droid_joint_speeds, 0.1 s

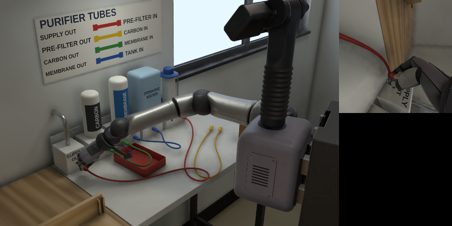R joints 88 20 77 69 -105 -29 -26, 670 33 38, 57 -16 -81, 27 96 0, 4, tips 13 27 105, 13 49 106, 5 38 53, -9 36 47. Torso joints 745. Base. Camera -151 869 767, 45 -79 -42, -87 -49 -1

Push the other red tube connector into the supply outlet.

[-0.04, -0.08, 0.05, -0.26, 0.30, 0.02, -0.38, 1.00, 0.000, 0.000, 0.000, 0.000, 0.000, 0.000, 0.000, 0.000, 0.000, 0.000, 0.000, 0.000, 0.000, 0.000, 0.000, 0.00]
